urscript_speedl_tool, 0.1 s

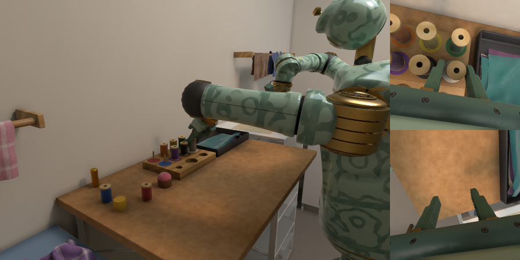R 311 236 988, -11 99 8, -79 -14 60, 55. L -13 314 967, -46 82 35, 62 0 79, 37. Base. Camera 1238, 0 26 96, 100 1 0

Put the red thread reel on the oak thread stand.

speedl(in_tool([0.000, 0.000, 0.000, 0.00, 0.00, 0.00]), a=5) # right
rq_move(127) # right
speedl(in_tool([0.059, -0.007, -0.087, 0.00, 0.00, 0.00]), a=5) # left
rq_move(155) # left
set_base([0.000, 0.000, 0.00])
